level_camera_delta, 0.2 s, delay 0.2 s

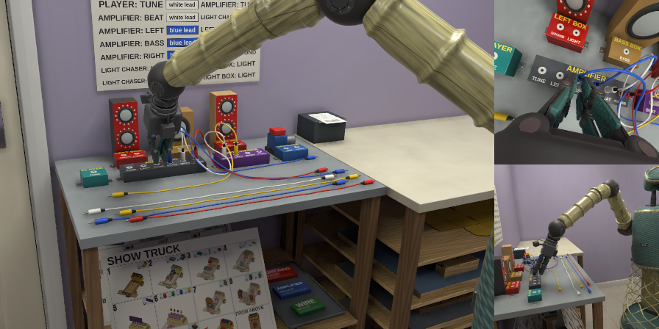R -214 431 1265, -18 88 43, 90 -3 43, 11. Base. Camera 503, 1 34 94, 100 -3 0

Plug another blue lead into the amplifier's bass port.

R500507500500500500490 B500500500
